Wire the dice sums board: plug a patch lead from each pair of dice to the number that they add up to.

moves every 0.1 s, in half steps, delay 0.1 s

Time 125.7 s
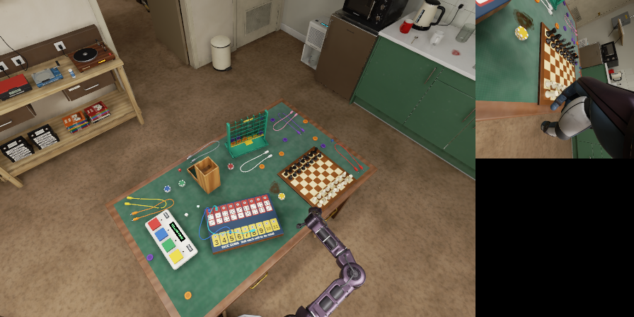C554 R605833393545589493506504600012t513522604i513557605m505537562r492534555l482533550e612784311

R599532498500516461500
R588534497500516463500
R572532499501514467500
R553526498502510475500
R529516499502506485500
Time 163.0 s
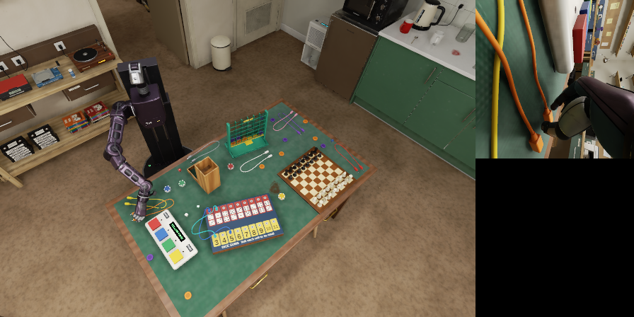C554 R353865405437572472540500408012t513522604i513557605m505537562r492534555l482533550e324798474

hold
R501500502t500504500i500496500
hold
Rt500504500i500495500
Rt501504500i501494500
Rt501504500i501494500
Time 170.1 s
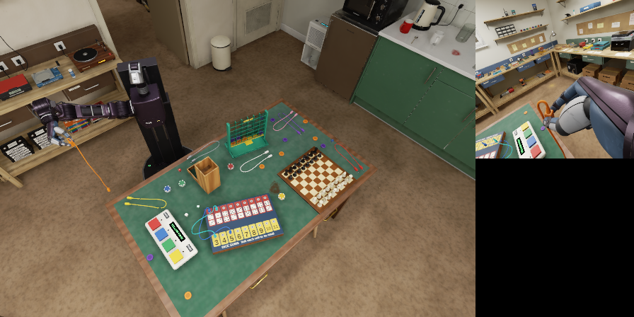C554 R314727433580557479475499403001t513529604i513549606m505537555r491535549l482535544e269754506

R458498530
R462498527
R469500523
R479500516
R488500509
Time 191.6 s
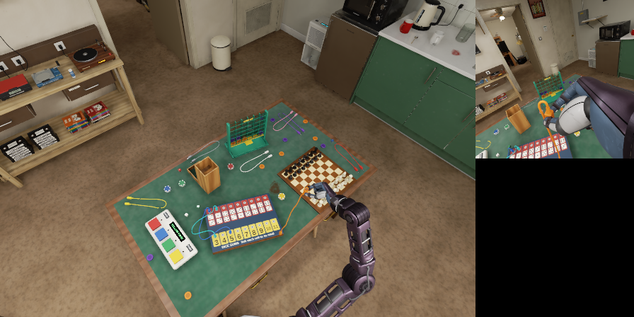C554 R565727375421557520525500597001t513529604i513549606m505537555r491535549l482535544e607757305

R460516527500496500500
R462530527500496500500
R466544521
R476556517500498500500
R480560511
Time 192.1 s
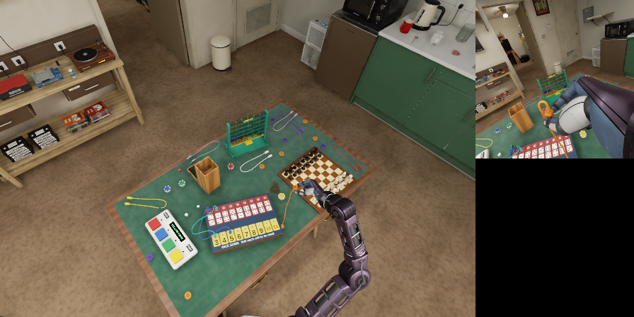C554 R557734382420557518522500598001t513529604i513549606m505537555r491535549l482535544e605759308

R475552515
R465540518
R458526522
R458518522
R465514518e488492509
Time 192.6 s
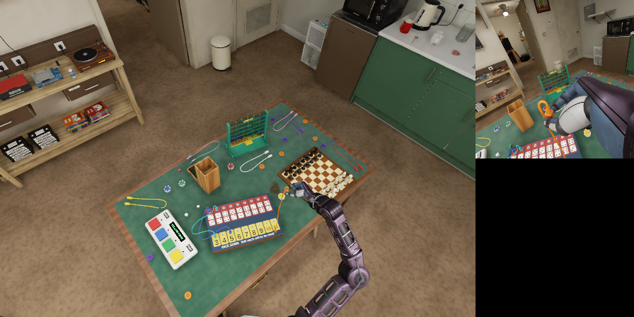C554 R550745386420557518522500598001t513529604i513549606m505537555r491535549l482535544e607764310

R476514513
R485512504
R489510499
R493506496
hold
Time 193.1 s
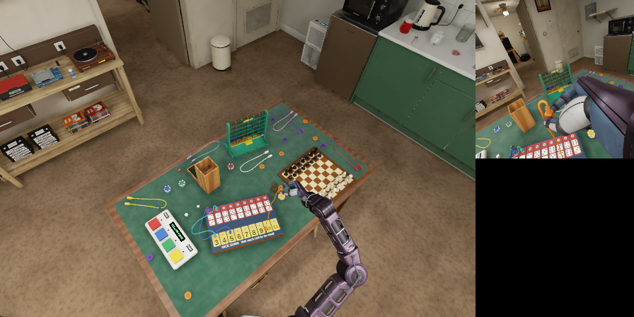C554 R545748388420557518522500598001t513529604i513549606m505537555r491535549l482535544e605763312

hold
R498500499
hold
hold
hold
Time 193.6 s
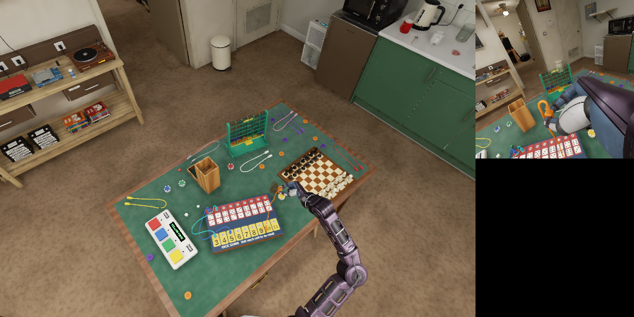C554 R545748388420557518522500598001t513529604i513549606m505537555r491535549l482535544e605764312

hold
hold
R497498497
hold
hold
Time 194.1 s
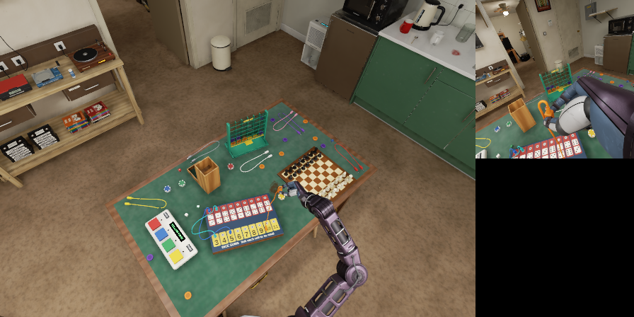C554 R545748388420557518522500598001t513529604i513549606m505537555r491535549l482535544e605764312

hold
R475500484
R450500470
R431500459
R424500454
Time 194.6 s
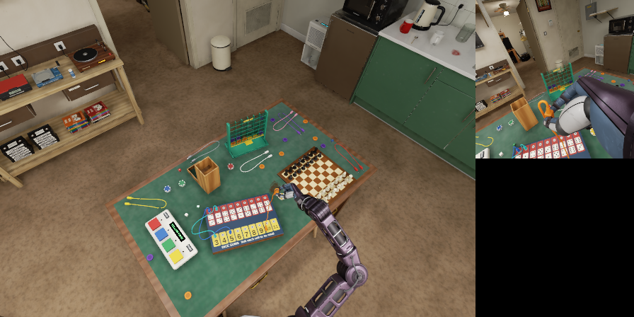C554 R539748385420557518522500598001t513529604i513549606m505537555r491535549l482535544e605763311

R424500454
R425500458e485476500
R426504464
R428508470
R429510476
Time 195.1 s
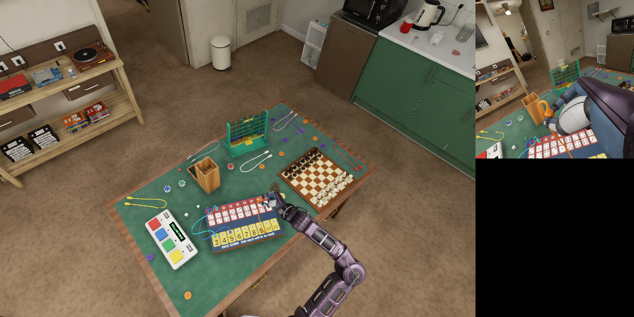C554 R520749375420557518522500598001t513529604i513549606m505537555r491535549l482535544e601758313

R430512479
R432518479
R435528480e474484511
R443550482e482494511
R455570485499500498500e489506513
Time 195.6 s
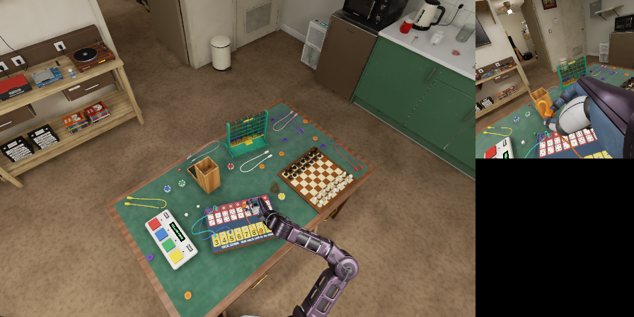C554 R506754371420557518522500598001t513529604i513549606m505537555r491535549l482535544e595754315

R461586488e490516517
R464588489499500498500
R462590489499500498500
R462588491
R465592501501500496500
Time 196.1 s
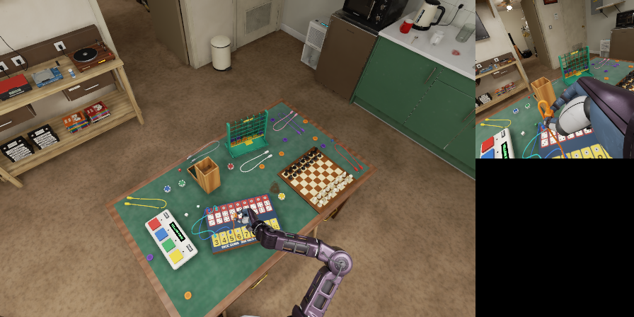C554 R496776368421559518522500598001t513529604i513549606m505537555r491535549l482535544e591759321

R469596517501502496500e473528532
R479600537498502494500e473532532
R485598552498502494500e473538532
R492600562500502492500t500508497i501491497e474546534
R493598566500502494500t501510497i502490497m500501499r500501499l500500499e471550533
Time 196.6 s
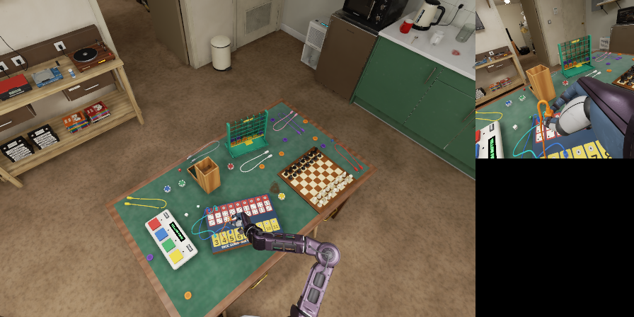C554 R491798376424562518523500597001t513529604i513549606m505537555r491535549l482535544e585765327

R490596569500502494500t501511497i502488496e467550532
R486596570500502494500t501512496i502487495m500501498r500501498e459550532
R478590572500502494500t501513495i502486494e449550532
R472586574501502496500t502514495i503485494l500500499e440550531
R465582578501502496500e429552529
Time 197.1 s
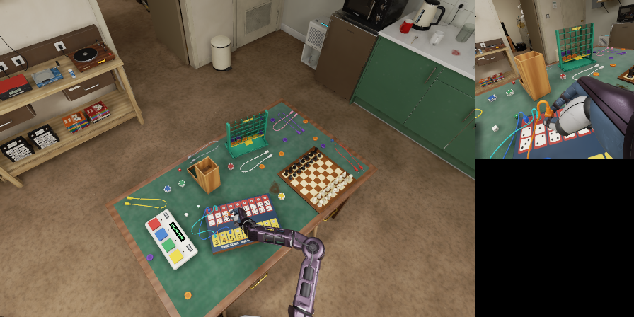C554 R488820393427566518524499597001t513529604i513549605m505538553r491536547l482535543e576776335

R463578578e424550525
R466570573501502498500
R474562567
R484552556
R491544550
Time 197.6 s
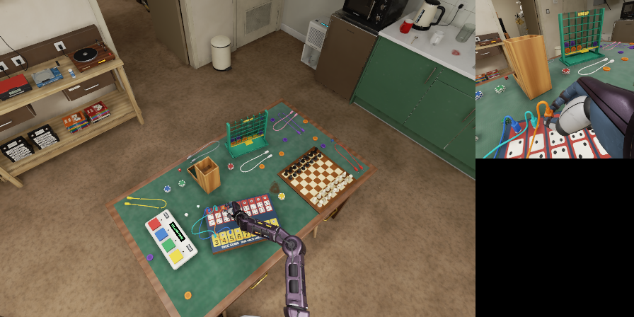C554 R481839410429568519524498597001t513530604i515549606m505538553r491536547l481535543e559788340

R494540545
R494532541
R497518526
hold
Rt503512496i501488496
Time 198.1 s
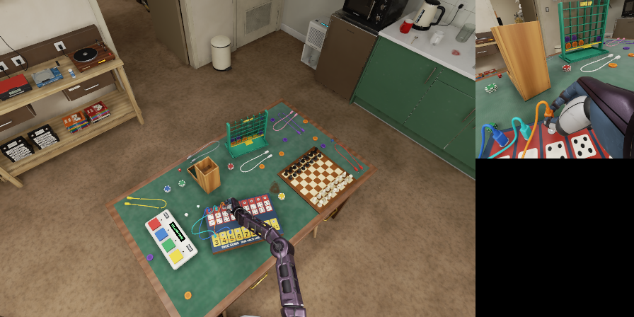C554 R480847419429567519524498597001t513530604i515549606m505538553r491536547l481535543e548796341

Rt503508498i500493498
Rt502507498i499494498m500500501r500500501l501500501
Ri500493498m500499501
Rr500499501
Rt501506498m500500501l500500501
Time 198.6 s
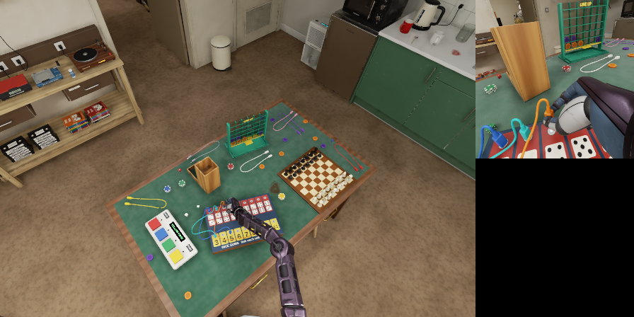C554 R480847419429567519525498597001t514529604i513550606m505537554r491536548l482535543e548796341

R497502497501500498500
R497506495505500495500
R496508493506500492500
R497508495507500494500
R497508497505500497500
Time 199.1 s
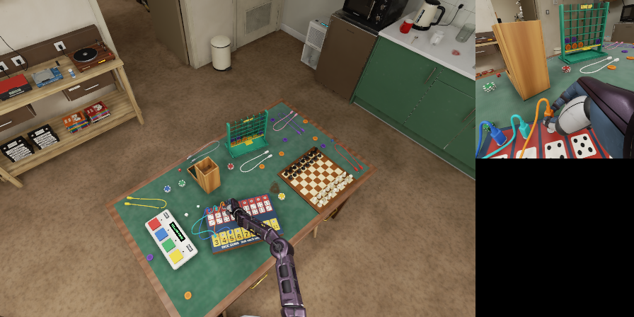C554 R479848419431569522524494597002t514529604i513550606m505538554r491535548l482535544e548797341

R497508497
R499508496t499507498r500500501
R499508496
R499508498
Ri501492497
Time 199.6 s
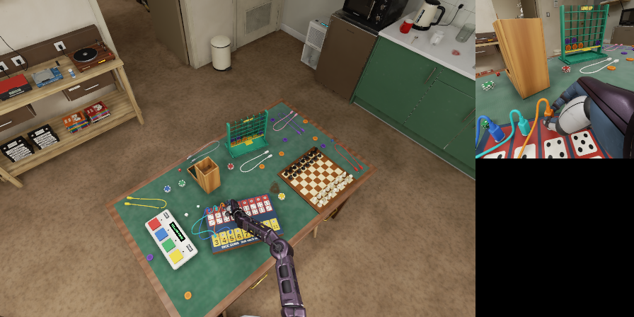C554 R479850419432569523524493597001t514529604i513550606m505538554r492535549l482535544e547799341

Rt500508498i502490497r500500499
Rt500510497i502489496m500500499l500500499
Rt500512496i502488496r500501498
Rt500515495i502484494
R499504498498500499500t501523490i504476489
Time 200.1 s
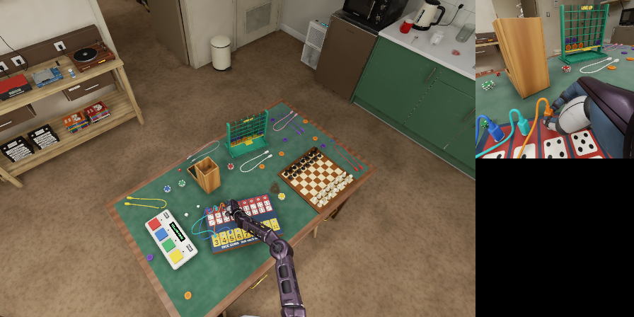C554 R479850419431569523524493597001t514530604i514549606m505538554r492536548l481535544e547799341

R499506498496500499500t501525488i505474487
R498508499496500501500t501525488m500500499
R498508499496500501500i505473486
R498510499494500502500
R498508499494500500500
